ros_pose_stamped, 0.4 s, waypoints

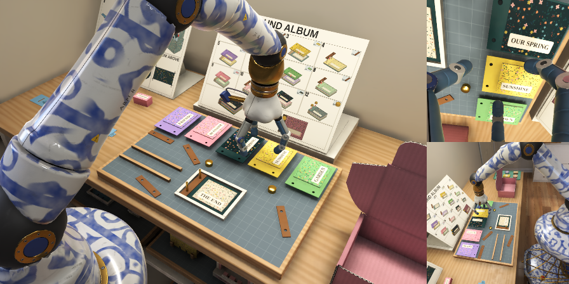R 586 -81 95, 0 0 -100, 94 -33 0, 77, tips 0 -46 146, 41 24 147, -40 23 147. Base. Camera -47 -367 658, 65 43 -63, 55 -83 0
pose: {position: {x: 0.5859, y: -0.0809, z: 0.0954}, orientation: {x: 0.816, y: 0.578, z: -0.001, w: 0.001}}
gripper: {position: 0.0770}
thumb: {thumb_x: 0.0000, thumb_y: -0.0463, thumb_z: 0.1464}
index: {index_x: 0.0408, index_y: 0.0235, index_z: 0.1469}
middle: {middle_x: -0.0399, middle_y: 0.0232, middle_z: 0.1466}
base: {forward: 0.0000, left: 0.0000, turn_left: 0.000}

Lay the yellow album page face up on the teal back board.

pose: {position: {x: 0.6290, y: -0.1047, z: 0.0788}, orientation: {x: 0.714, y: 0.700, z: 0.000, w: 0.006}}
gripper: {position: 0.0769}
thumb: {thumb_x: 0.0000, thumb_y: -0.0461, thumb_z: 0.1464}
index: {index_x: 0.0404, index_y: 0.0234, index_z: 0.1469}
middle: {middle_x: -0.0403, middle_y: 0.0228, middle_z: 0.1470}
